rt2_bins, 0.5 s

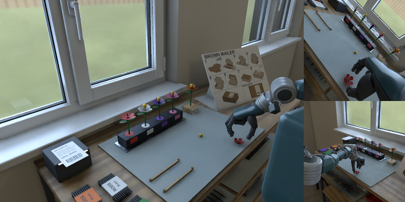R 441 -232 850, 0 0 -100, 81 59 0, 45, tips 15 17 124, 23 76 125, 6 77 125, -10 40 66, -21 39 60. Base. Camera -43 375 1329, 82 -40 -42, -45 -89 -3

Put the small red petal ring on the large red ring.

0 128 128 112 128 128 128 135 128 128 128 128 128 128 128 128 128 128 128 128 128 128 128 128 128 128
